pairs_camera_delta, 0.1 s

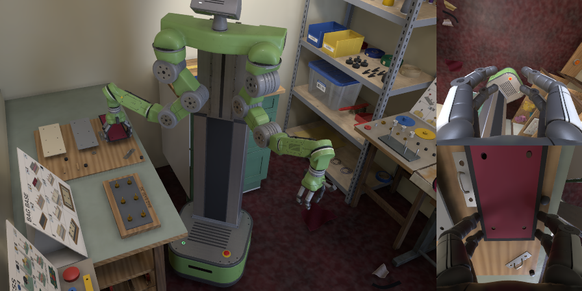R -514 -51 1982, -5 80 60, 90 -22 37, 94, tips 18 -56 148, 18 54 147, -18 54 147, -18 -56 147. L 361 221 1541, -4 80 60, -73 39 -57, 40, tips 18 28 147, 18 -28 146, -18 -28 146, -18 28 146. Base. Camera 2031, 4 -80 -60

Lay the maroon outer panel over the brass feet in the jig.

R: position x=-6 y=-8 z=-16 rotation rx=+0.0 ry=+0.0 rz=-0.1 grip=-15 thumb thumb_x=+0 thumb_y=+21 thumb_z=+0 index index_x=+0 index_y=-34 index_z=-2 middle middle_x=+0 middle_y=-34 middle_z=-2 ring ring_x=+0 ring_y=+38 ring_z=-3 | L: position x=+0 y=+0 z=+0 grip=+1 index index_x=+0 index_y=+0 index_z=+0 middle middle_x=+0 middle_y=+0 middle_z=+0 ring ring_x=+0 ring_y=+0 ring_z=+0 | base forward=+0 left=+0 turn_left=+0.0
